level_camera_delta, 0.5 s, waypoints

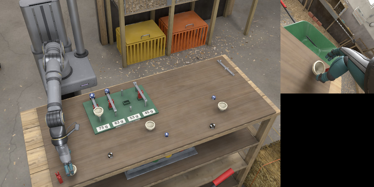R -301 1088 641, -1 100 1, 27 1 -96, 57, tips 13 4 105, 20 74 105, 6 74 105. Base. Camera 1160, 0 72 70, 100 1 0

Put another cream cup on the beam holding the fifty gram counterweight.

R501528500499502498499t500500500i500500500m500501500 B500500500
